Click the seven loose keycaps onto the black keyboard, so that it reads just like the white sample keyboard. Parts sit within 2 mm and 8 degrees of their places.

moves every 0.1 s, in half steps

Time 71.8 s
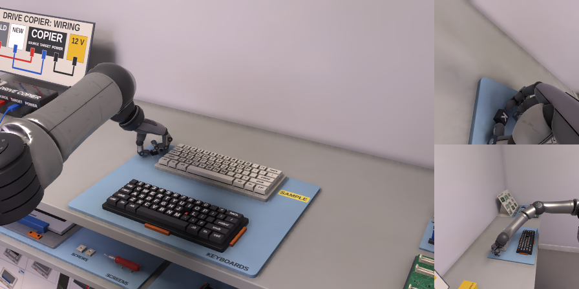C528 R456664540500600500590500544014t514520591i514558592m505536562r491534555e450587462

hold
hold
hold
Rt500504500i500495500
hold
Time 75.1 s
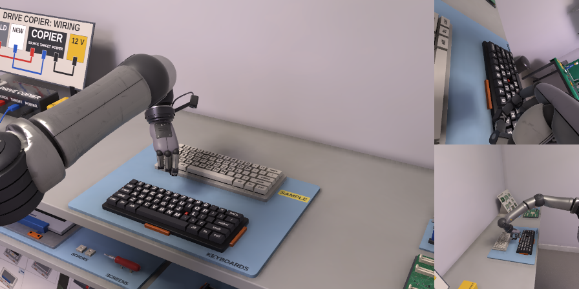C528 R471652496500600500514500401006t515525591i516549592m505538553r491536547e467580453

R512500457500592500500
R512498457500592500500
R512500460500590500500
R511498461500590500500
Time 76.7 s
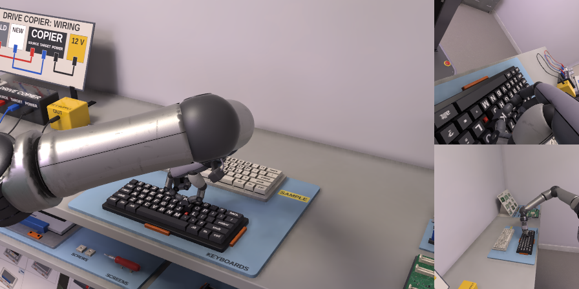C528 R480654472500600501407500537006t515525591i516549592m505538553r491536547e494576403

R501506484500544500500
R501504493500524500500
R500502497
hold
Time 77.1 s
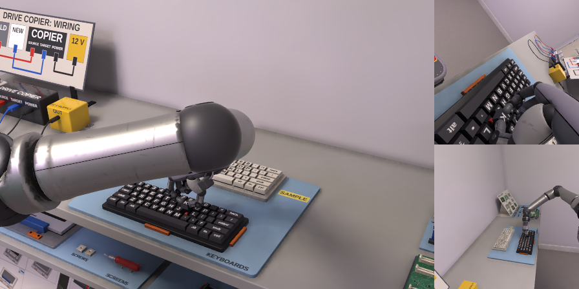C528 R480655471500600501413500550006t515525591i516549592m505538553r491536547e494577397

hold
hold
R497508500500502500500
R499516501
R499520501
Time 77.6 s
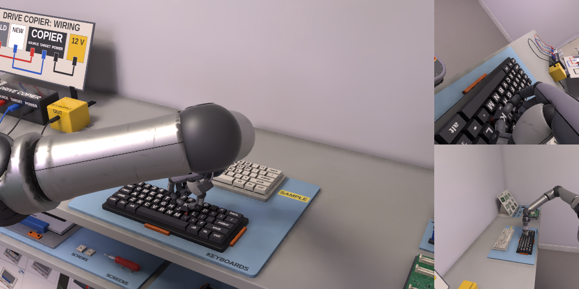C528 R480657471500600501414499551006t515525591i516549592m505538553r491536547e494577397

R499518501500502500500t502506497
R497512500
hold
hold
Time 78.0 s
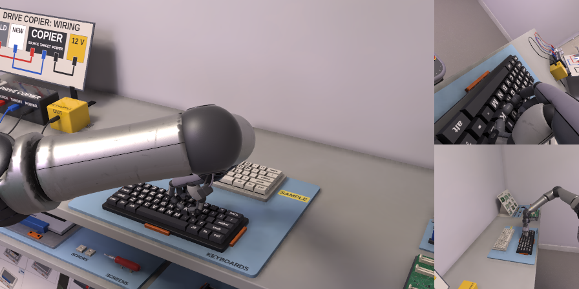C528 R480659471500600501414499552006t516525591i516549592m505538553r491536547e495578398

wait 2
R497498500499500499500t500503499i500497499
Rt499500500i500499500
R499498501498500496500t500498500i500502500
R499498501498500496500t500497500i500503500
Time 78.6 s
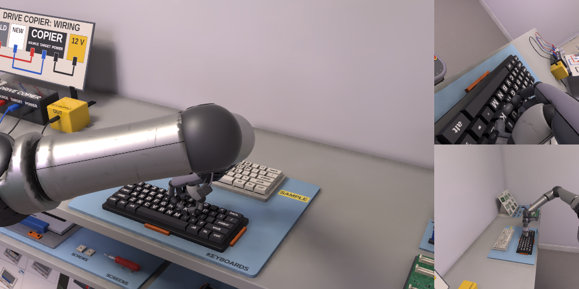C528 R480659471500600500414500552007t516524591i516549592m505538553r491536547e494578398

R497496500498500496500t500495501i500505500
R497494500498500496500t499495500i499508500m500499502r500499502
R503490497498500496500t499499500m500500505r500499504
R510486495497500494500t499501499i499504499m500500505r500499504
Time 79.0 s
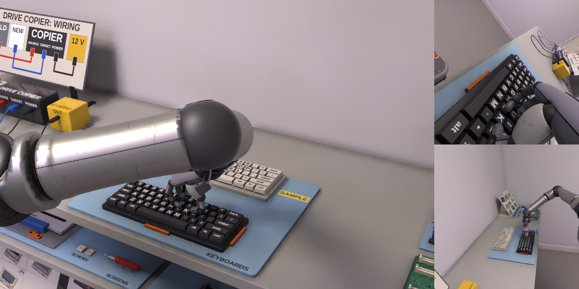C528 R480658471503600499414503552015t515519591i515557592m505537555r491535549e494576399

R518486489495500493500m500500505r500499505
R523488486492500490500m500500505r500499504
R519492488494500492500r500499504
R511494494
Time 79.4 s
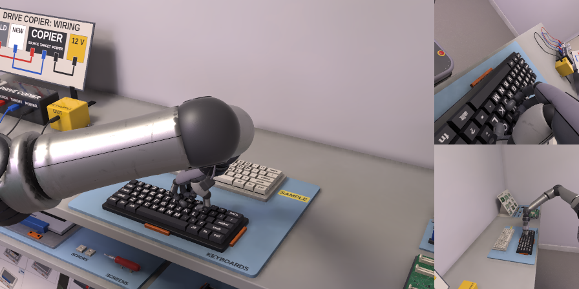C528 R484656469507600496415508551014t515521591i515558591m505537561r491534554e494575398

Rm500500501
hold
hold
R497510500
R497520500
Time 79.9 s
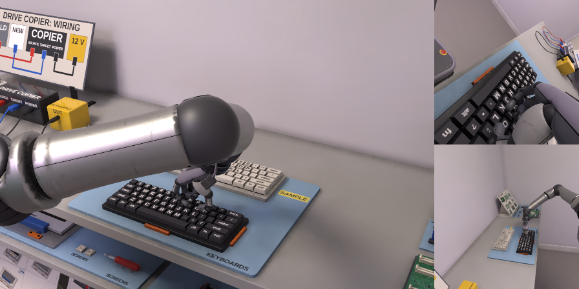C528 R485656469508600495415509551014t515521590i515558591m505537562r491533555e494574398

R497528500
R499528501
R499522499
Ri499501502
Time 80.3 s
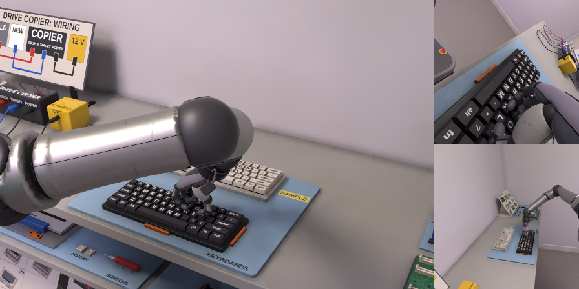C528 R484659469508600496415509551013t515521590i515556589m505537562r491533555e494576399

Ri499502504
hold
Ri499503505
Rt499500500
R503502497t498491501i497514505
R503480497t498486503i496523507
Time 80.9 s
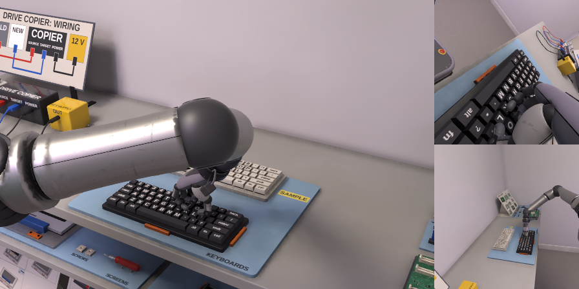C528 R484659469507600496415508551015t514519591i515557590m505537562r491533555e494576399

R503458497499494499500i496526506
R501438499501484501500i497525503
R504424496503472506500i500507499
R508412491505458510500i501493499
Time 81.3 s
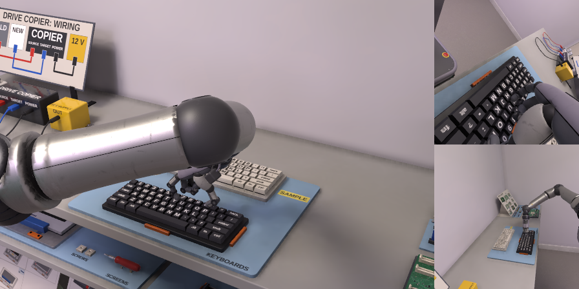C528 R485651468507600497411507545041t512507593i511584595m505537562r491533555e494574396

R512408487503448511500i502489499
R514406488503442511500
R512416490502444510500
R508434491500454506500
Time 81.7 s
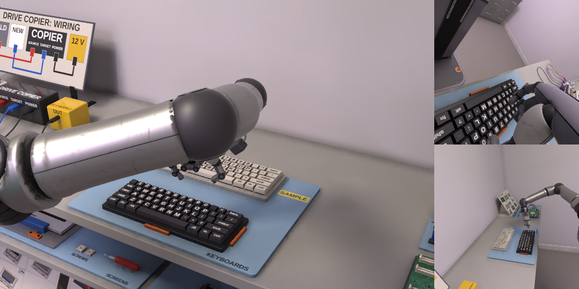C528 R487636466501600501401501516035t512507593i513573594m505537562r491533555e493571397

R504456493500468503500i500499500
R501476496
hold
hold
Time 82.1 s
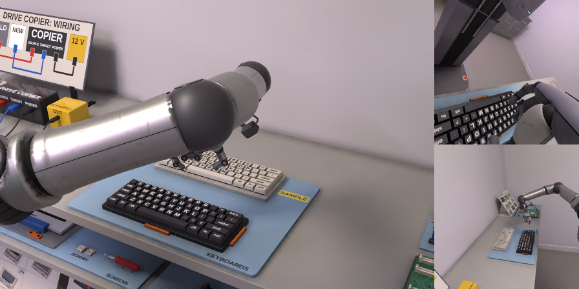C528 R488631466499600501400499502035t512507593i513572594m505537562r491533555e493570399

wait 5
R496500502
hold
hold
hold
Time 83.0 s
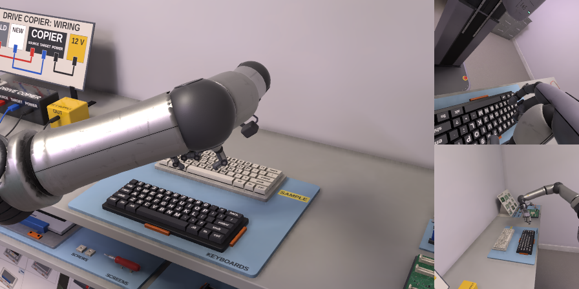C528 R488631466499600501400499502035t512507593i513572594m505537562r491533555e492570399

hold
hold
hold
hold
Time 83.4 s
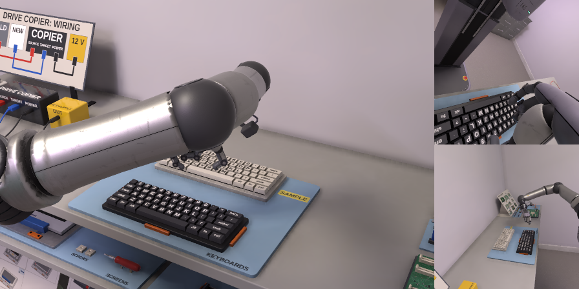C528 R488631466499600501400499502035t512507593i513572594m505537562r491533555e492570399

hold
hold
hold
hold
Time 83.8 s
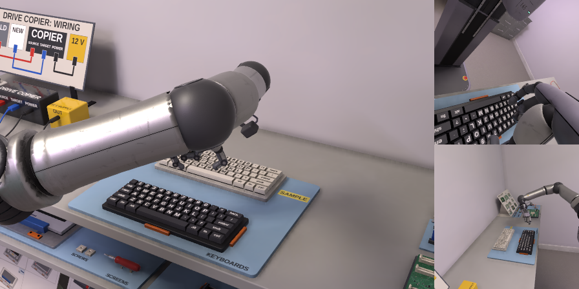C528 R488631466499600501400499502035t512507593i513572594m505537562r491533555e492570399

done
